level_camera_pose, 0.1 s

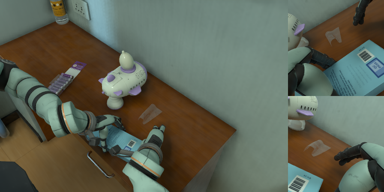R 7 654 421, -20 88 43, 59 -25 77, 80, tips 12 -7 104, 20 86 105, 6 86 105. L -98 661 435, 22 97 -13, -52 0 -85, 76, tips 12 6 104, 18 -83 106, 3 -81 105. Base. Camera 678, -1 73 68, 100 1 0
R502663355480588543559475577080t500500500i500500500m500500500 L476665359522597487448500415076t500500500i500500500m500500500 B500500500

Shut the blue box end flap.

R502663355481588544559475577079t502501500 L476665359522597487448500415080t501504499i500496499m500492500
